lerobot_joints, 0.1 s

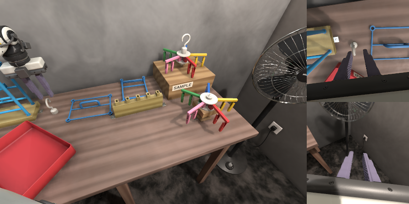R joints 103 112 -101 114 -101 43 10, 450 -563 216, 76 -7 -64, -9 -100 0, 28. L joints 60 63 -37 48 -116 99 14, 459 644 120, 2 -2 -100, 62 -79 3, 32. Torso joints 373. Base. Head 18 44. Camera 148 26 546, 68 22 -69, 31 -95 0
{"right_j1.pos": 102.8, "right_j2.pos": 112.5, "right_j3.pos": -101.3, "right_j4.pos": 113.7, "right_j5.pos": -101.4, "right_j6.pos": 43.1, "right_j7.pos": 9.5, "right_grip.pos": 22, "left_j1.pos": 60.3, "left_j2.pos": 63.2, "left_j3.pos": -36.7, "left_j4.pos": 48.0, "left_j5.pos": -116.1, "left_j6.pos": 99.2, "left_j7.pos": 14.5, "left_grip.pos": 25, "t1.pos": 372.6, "forward.pos": 0.0, "left.pos": 0.0, "turn_left.pos": 0.0, "pan.pos": 18.1, "tilt.pos": 43.9}

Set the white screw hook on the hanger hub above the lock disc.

{"right_j1.pos": 102.8, "right_j2.pos": 112.5, "right_j3.pos": -101.2, "right_j4.pos": 113.7, "right_j5.pos": -101.4, "right_j6.pos": 43.1, "right_j7.pos": 9.5, "right_grip.pos": 22, "left_j1.pos": 62.0, "left_j2.pos": 62.0, "left_j3.pos": -37.9, "left_j4.pos": 43.4, "left_j5.pos": -118.4, "left_j6.pos": 98.1, "left_j7.pos": 12.9, "left_grip.pos": 25, "t1.pos": 372.6, "forward.pos": -0.1, "left.pos": 0.0, "turn_left.pos": 0.0, "pan.pos": 17.9, "tilt.pos": 44.0}
